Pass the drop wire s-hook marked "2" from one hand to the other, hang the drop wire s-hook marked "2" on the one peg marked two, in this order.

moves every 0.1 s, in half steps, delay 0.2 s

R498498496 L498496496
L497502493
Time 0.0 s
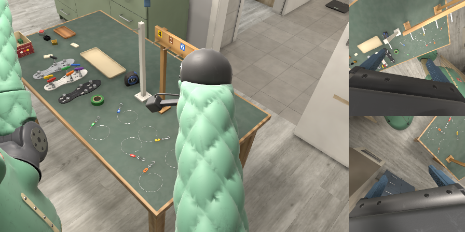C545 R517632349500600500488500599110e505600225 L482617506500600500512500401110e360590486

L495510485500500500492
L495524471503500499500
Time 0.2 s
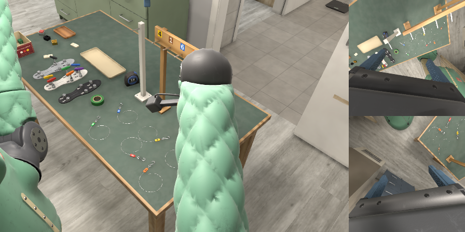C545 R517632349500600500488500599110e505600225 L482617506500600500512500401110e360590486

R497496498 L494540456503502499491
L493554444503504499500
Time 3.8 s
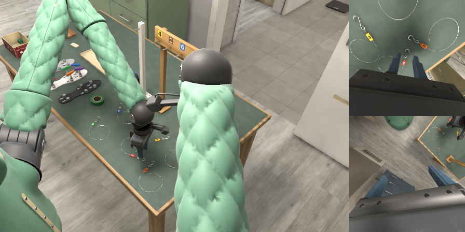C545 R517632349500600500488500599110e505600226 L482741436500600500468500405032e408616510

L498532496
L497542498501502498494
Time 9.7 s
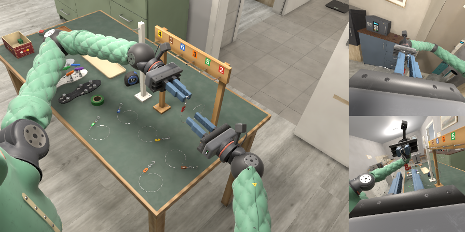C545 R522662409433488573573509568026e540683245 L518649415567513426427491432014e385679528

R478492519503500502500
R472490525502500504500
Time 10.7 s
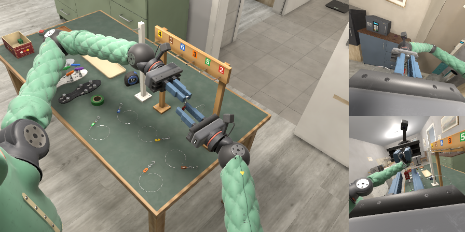C545 R514660418434484573573509568026e541686252 L518649415567513426427491432014e385679527

hold
R498498499
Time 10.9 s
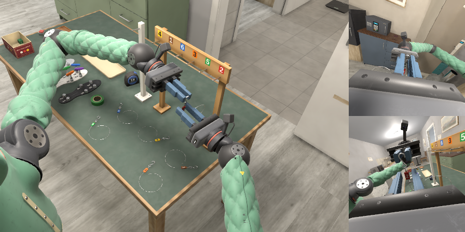C545 R514660418434484573573509568011e541686252 L518649415567513426427491432014e385679528

hold
hold
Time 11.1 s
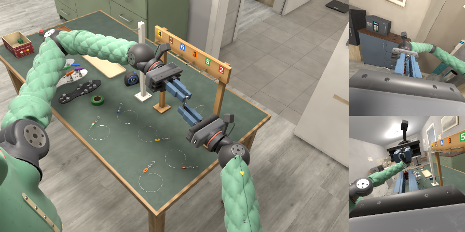C545 R514660418434484573573509568010e541686253 L518649415567513427427491432014e385679528

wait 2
L498496496498500499518
hold
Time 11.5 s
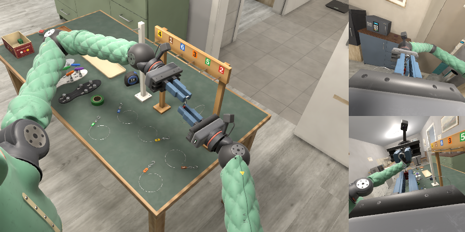C545 R514660418434484573573509568010e541686253 L518649415567513427427491432014e385679528

hold
hold
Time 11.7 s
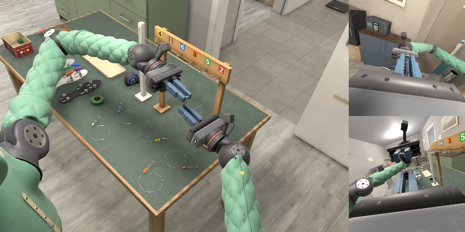C545 R514660418434484573573509568010e541686253 L518649415567512427427491432031e385679528

L492496502500502500500
L486496508
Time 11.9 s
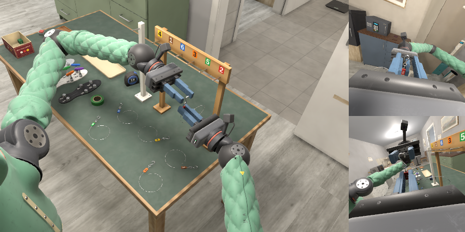C545 R514660418434484573573509568010e541686253 L518649415567512426427491432032e385679528

R497496498501502498500 L482492514
R498496499501504498500 L476492523
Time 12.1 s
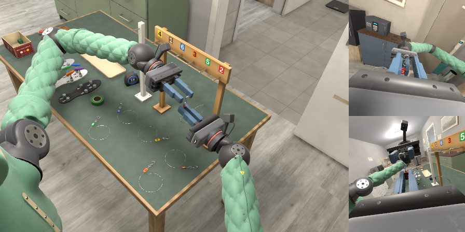C545 R514660418434484573573509568010e541686253 L517649416566512426426491433032e380672527

R502498501498506499500 L473492528e445460489
R503502507498508499500 L468492532e442466487
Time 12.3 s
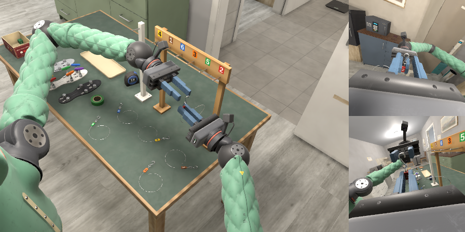C545 R514660418435484574574509567010e541686252 L515648419566512426426491433032e374666525

R505504510498514496500 L464490539e437472484
R508506514498520496500 L458488544
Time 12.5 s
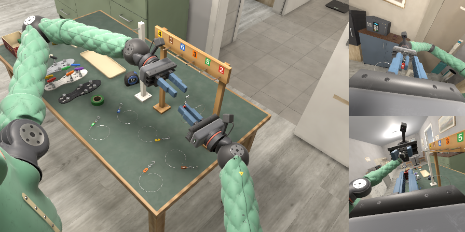C545 R515660419437485576576509565010e541685252 L511648422566512426426491433032e366661523

R511504516498524496500 L457488542
R512506519496528495500 L462490538e455522493
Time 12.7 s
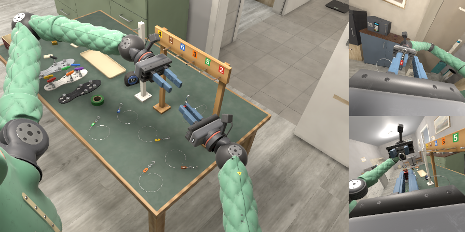C545 R516661421442487581580508559010e541684251 L507647427566512426426491433032e357659521

R514506523496532495500 L468492532e470528495
R516506524496534495500 L477494521e482522498
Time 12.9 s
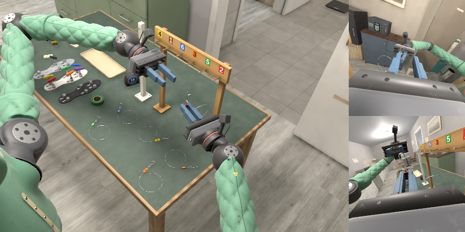C545 R517662423451489586586508550010e541683250 L503646432566512426426491433032e351660519

R520506524496534495500 L488494511e494512501
R519506522496536495500 L493496503e505510503
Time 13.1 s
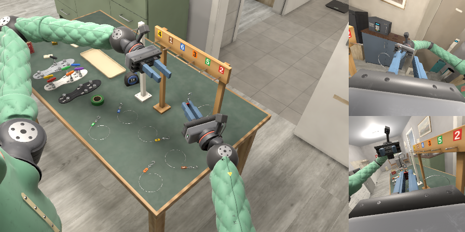C545 R519663426462491592592507539010e541681250 L500646435566512426426491433032e348662518

R519504522496538495500
R518504521498536496500
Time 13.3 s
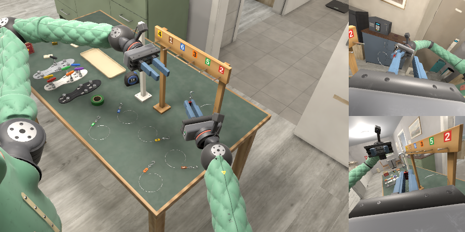C545 R522664429474493596596505526010e541678250 L500645436566512426426491433032e347663518

R518502521498536496500 L498496496
R519502519498538496500
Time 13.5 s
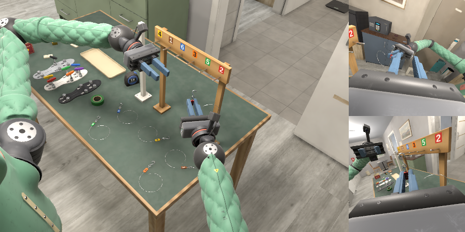C545 R524665432487494599599504513010e541675252 L499646436566512426426491433032e347663518

R520502517497538498500e504482535
R518502516498536499500e504488543
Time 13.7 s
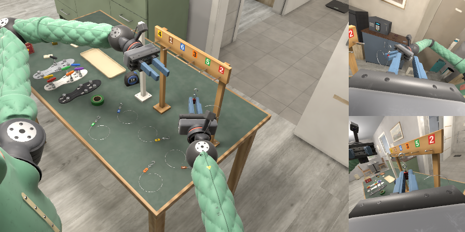C545 R526665434501495600600503499010e541671254 L500645435566512426426491433032e347663518

R518500516498536499500e503480547
R521500516498538499500
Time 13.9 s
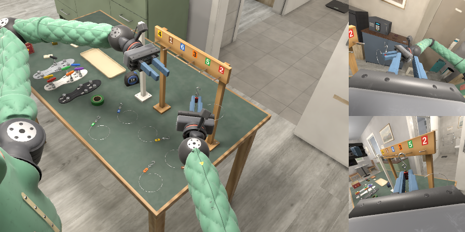C545 R529666437518496598598502482010e542670258 L500646435566512426426491433032e347663518

R519500514497538498500
R518500513498536499500
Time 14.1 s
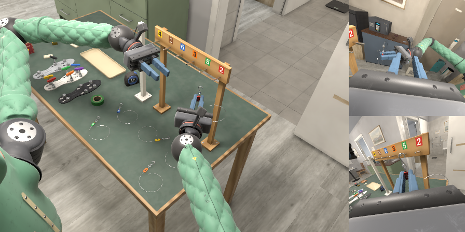C545 R532667439532497595595501468010e542667262 L500646435566512426426491433032e347663518

R518498513497536501500
R519500512497538501500
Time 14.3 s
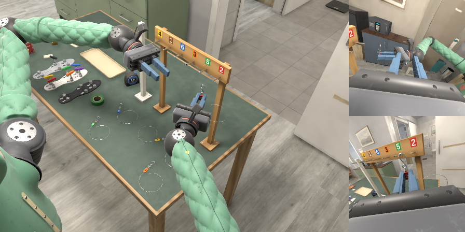C545 R534667441544497590590501456010e542664268 L499646436566512426426491433032e347663518

R518498509497536501500
R514498509497532501500
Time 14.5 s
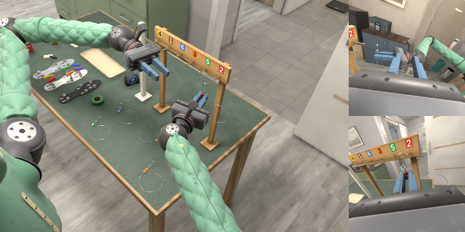C545 R535667442554498584584500446010e541662274 L500645435566512426426491433032e347663518

R510498506499526502500
R505498503499516502500
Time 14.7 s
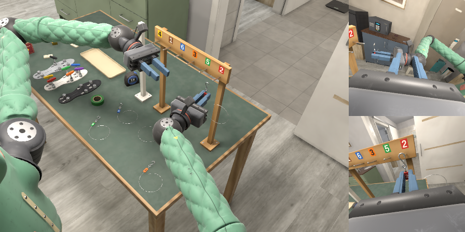C545 R537667443564499577577500436010e541660280 L500646436566512426426491433032e347663518

R503496499500508500500
R501496498500504500500
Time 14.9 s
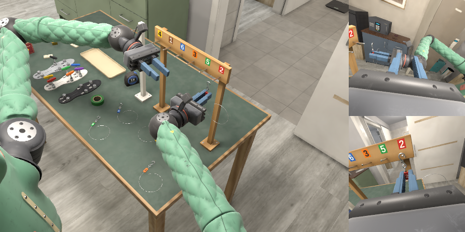C545 R538667444569500573573500431010e540659284 L500646436566512426426491433032e347663518

hold
R497496498
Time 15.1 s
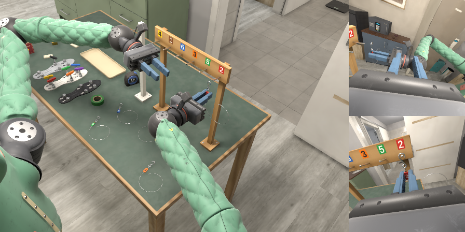C545 R539667444570500571571500430010e540659285 L500646435566512426426491433032e347663518

hold
hold
hold
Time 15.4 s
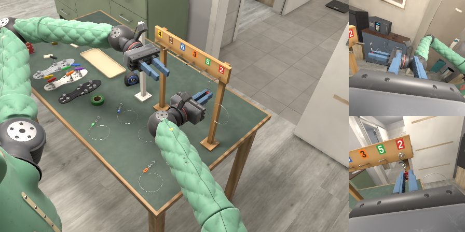C545 R539667444570500571571500430010e540659285 L499646436566512426426491433032e347663518

L498494496
L499494494
hold
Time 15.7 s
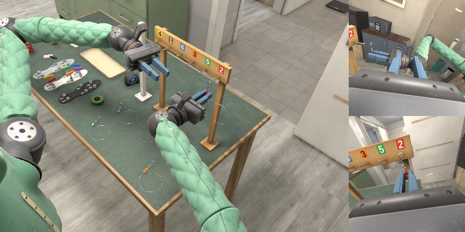C545 R539667444570500571571500430010e540659285 L499645435566512426426491433032e347663518

hold
hold
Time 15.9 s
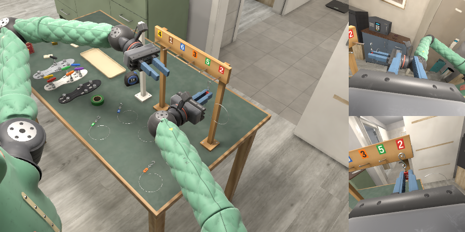C545 R539667444570500571571500430010e540659285 L500645435566512426426491433032e348663519

R499498502
R503498507
R507500511
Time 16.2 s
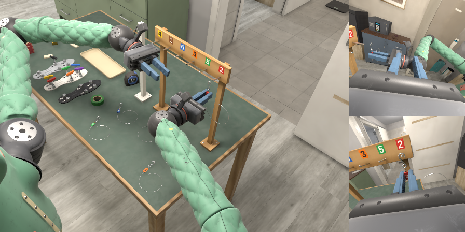C545 R539667444570500571571500430010e540659285 L500645435566512426426491433032e347663519

R511500516
R515500517
